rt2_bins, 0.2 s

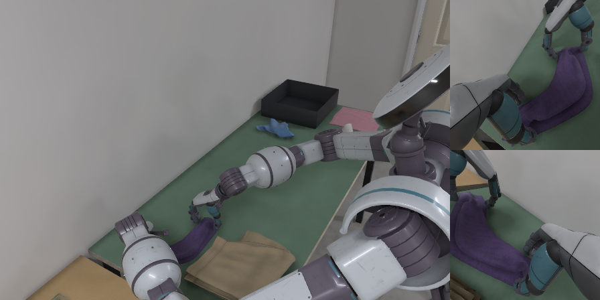R 736 -37 853, 0 0 -100, 100 2 0, 71, tips 21 12 153, 30 103 154, 6 103 154. L 821 200 853, 0 0 -100, -67 75 0, 70, tips 22 -13 153, 30 -103 155, 6 -103 155. Base. Camera 20 905 1905, 47 -71 -52, -84 -54 -2

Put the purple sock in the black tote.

0 128 127 140 128 128 128 103 128 128 128 128 128 128 128 128 128 128 129 137 128 128 128 105 128 128 128 128 128 128 128 128 128 128 128 128
